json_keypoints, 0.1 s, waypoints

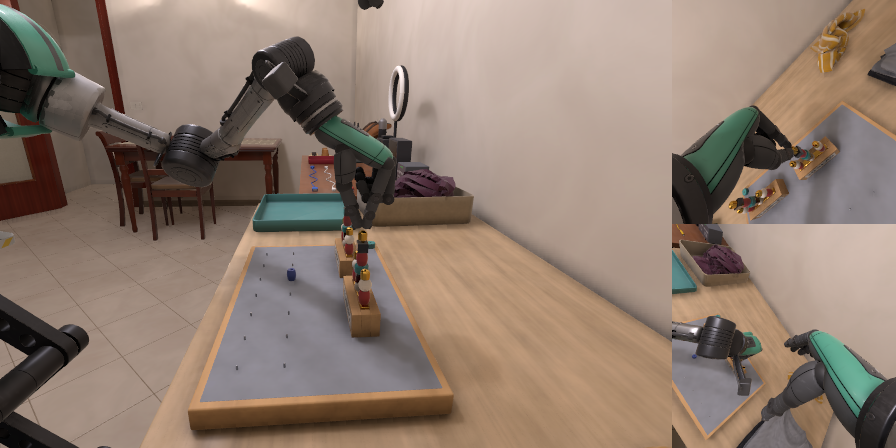R 552 4 426, 0 0 -100, 86 52 0, 96, tips 15 -12 123, 21 106 124, 4 106 125, -13 107 122, -28 104 102. L 609 88 177, 1 0 -100, -100 9 -1, 0, tips 15 -39 125, 17 -51 126, 6 -43 74, -10 -40 66, -21 -39 60. Camera 576 -359 319, -1 95 -32, 100 1 1
{"right": {"points": [552.8, 4.0, 546.0, 502.7, -26.0, 426.2, 602.0, 33.8, 425.7], "thumb": [14.9, -12.0, 123.1], "index": [21.1, 105.6, 124.2], "middle": [3.9, 106.3, 125.3], "ring": [-12.5, 106.7, 121.6], "little": [-28.1, 104.4, 102.2]}, "left": {"points": [608.3, 88.4, 296.5, 599.5, 89.1, 176.4, 619.4, 87.4, 176.6], "thumb": [14.7, -39.2, 125.0], "index": [16.8, -51.5, 125.6], "middle": [5.9, -43.4, 74.5], "ring": [-9.8, -40.0, 66.3], "little": [-21.3, -39.1, 59.7]}}

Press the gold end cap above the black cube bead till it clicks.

{"right": {"points": [552.7, 4.5, 545.3, 502.4, -25.1, 425.5, 602.1, 34.1, 425.1]}, "left": {"points": [608.3, 88.6, 292.8, 599.1, 89.2, 172.7, 619.6, 87.4, 172.9], "thumb": [15.3, -42.9, 123.7], "index": [17.1, -47.7, 124.5], "middle": [5.7, -43.5, 74.1], "ring": [-9.8, -40.0, 65.6], "little": [-20.8, -39.1, 59.1]}}
